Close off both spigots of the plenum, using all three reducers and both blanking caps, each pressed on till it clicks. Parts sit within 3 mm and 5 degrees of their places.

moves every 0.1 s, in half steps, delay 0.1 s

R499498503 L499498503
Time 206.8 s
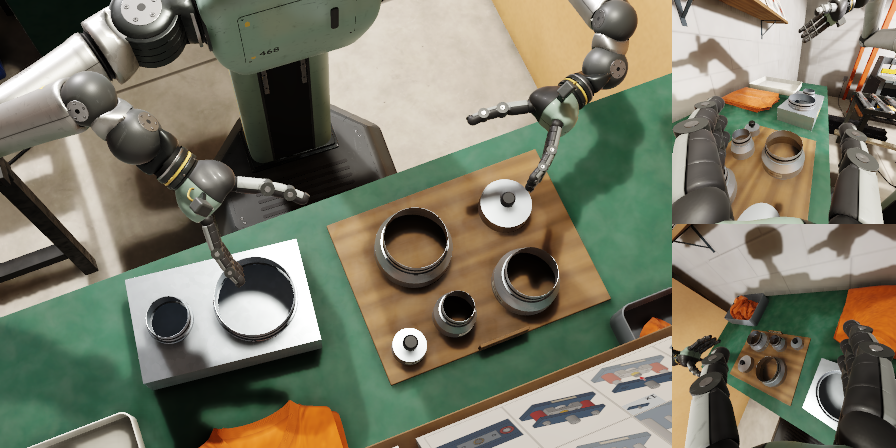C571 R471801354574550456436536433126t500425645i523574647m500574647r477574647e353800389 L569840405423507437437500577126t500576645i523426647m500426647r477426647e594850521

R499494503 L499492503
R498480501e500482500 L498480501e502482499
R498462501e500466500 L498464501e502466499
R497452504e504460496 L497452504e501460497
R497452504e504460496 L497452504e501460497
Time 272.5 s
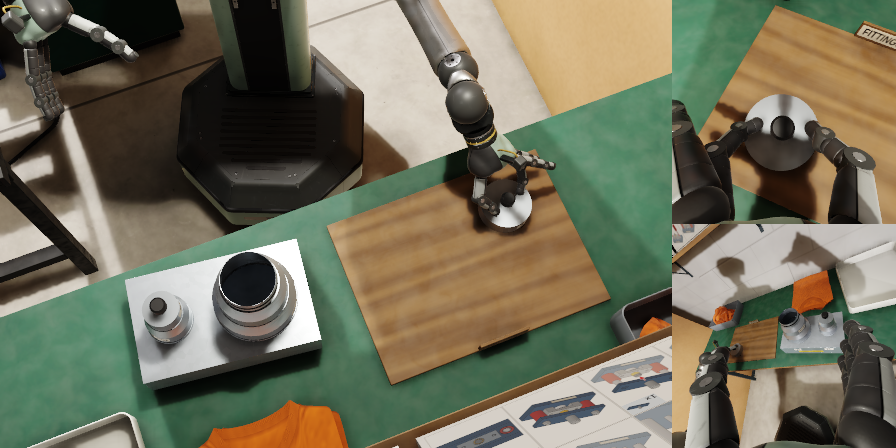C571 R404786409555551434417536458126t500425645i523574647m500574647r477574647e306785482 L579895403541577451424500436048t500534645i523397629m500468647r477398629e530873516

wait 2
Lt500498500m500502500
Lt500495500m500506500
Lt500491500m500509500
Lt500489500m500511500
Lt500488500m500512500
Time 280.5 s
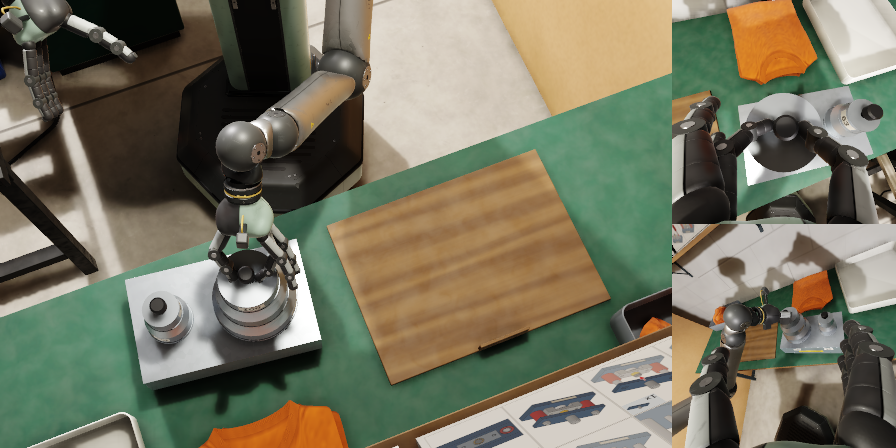C571 R404786409555551434417536458126t500425645i523574647m500574647r477574647e306785482 L459846352498577436400500502027t500524644i523421644m500479646r477420644e500854450

L502458508496500500500t500515501i500483491m500487501r500486492
L503446514494500501500t500515501i500484490m500487501r500488492
L504436525493500499500t500514501i500489492m500487501r500492494e485490492
L503432537491500500500t500512500m500487500
L504440547489500501500t500512500i500492493m500488500r500495496
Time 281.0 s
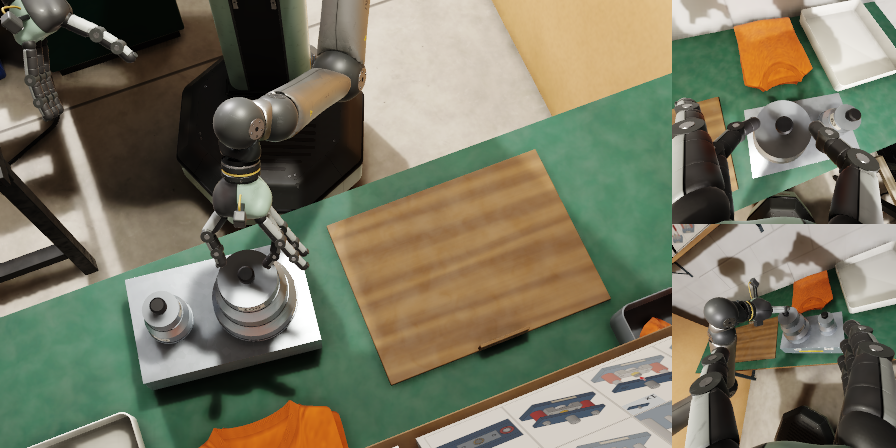C571 R404786409555551434417536458126t500425645i523574647m500574647r477574647e306785482 L459832355498573432400500502060t500540645i523404635m500463647r477407637e497852448

L506450555491500500500t500508500i500493494r500495496
L506464555493500499500i500496496
L503476550494500501500i500497498r500496497
L505488536496500500500r500496497
L505494522r500496497
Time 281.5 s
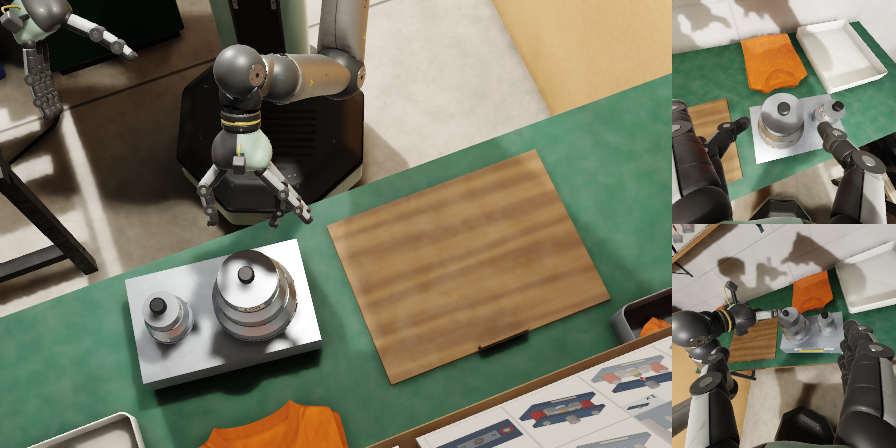C571 R404786409555550434417536458126t500425645i523574647m500574647r477574647e306785482 L460822369498568426400500502079t500549645i523397629m500453647r477403634e497854451

L502496513r500496496
Lr500496496
hold
hold
hold
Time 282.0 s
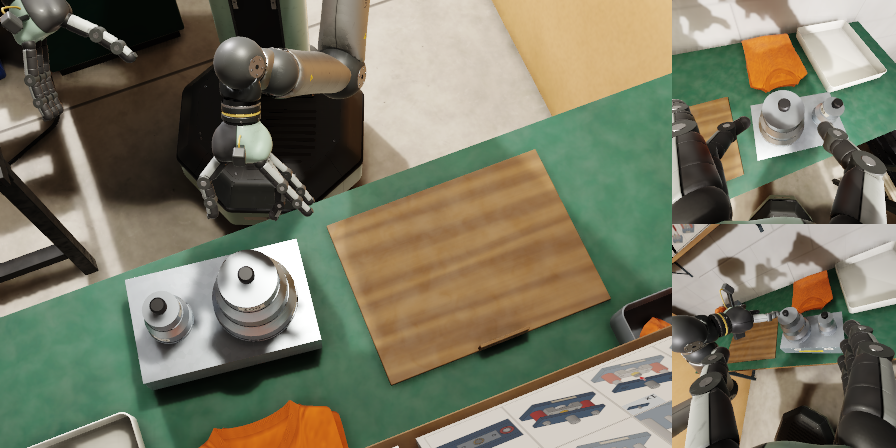C571 R404786409555551434417536458126t500425645i523574647m500574647r477574647e306785482 L460821371498568426400500502079t500549645i523398630m500453647r477398629e498854451

L503500501498500501500
hold
hold
hold
hold
hold
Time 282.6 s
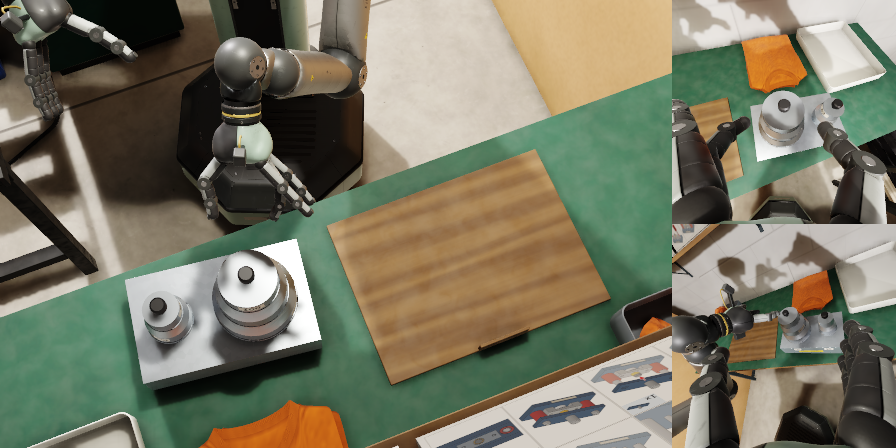C571 R404786409555551434417536458126t500425645i523574647m500574647r477574647e306785482 L460822370498567426400500503079t500549645i523398630m500453647r477397629e498855452

hold
hold
hold
hold
hold
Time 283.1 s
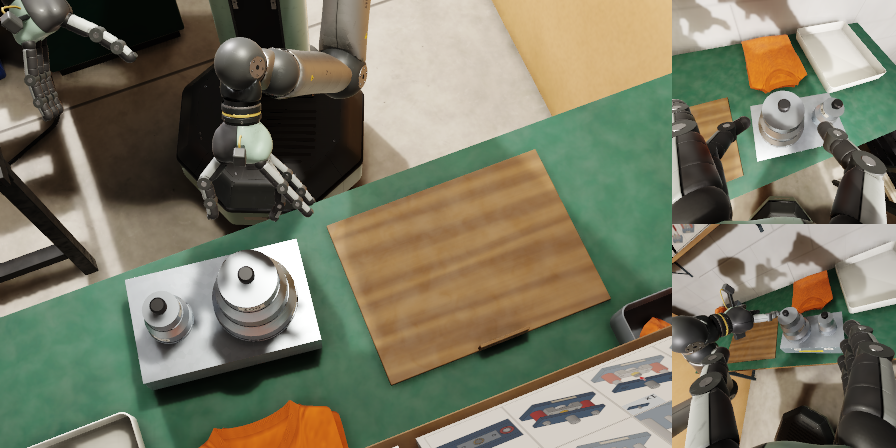C571 R404786409555551434417536458126t500425645i523574647m500574647r477574647e306785482 L460822370498567426400500503079t500549645i523398630m500453647r477397629e498855452

done
